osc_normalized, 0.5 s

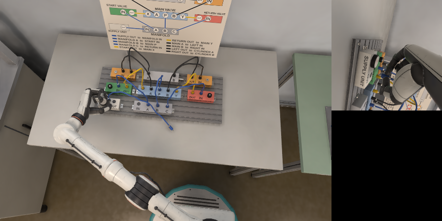R 654 539 98, 46 -76 -46, 86 51 1, 0, tips 25 53 154, 27 80 156, 9 64 88, -15 61 79, -32 60 72. Base. Camera 232 213 1230, 32 4 -95, 10 -99 0

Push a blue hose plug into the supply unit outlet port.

[0.030, -0.041, -0.027, -0.069, -0.018, -0.011, 0.99, -0.005, -0.066, 0.041, -0.011, 0.051, 0.037, 0.000, 0.005, -0.009, -0.004, 0.006, -0.002, -0.006, -0.001, -0.006, 0.000, 0.000, 0.000]
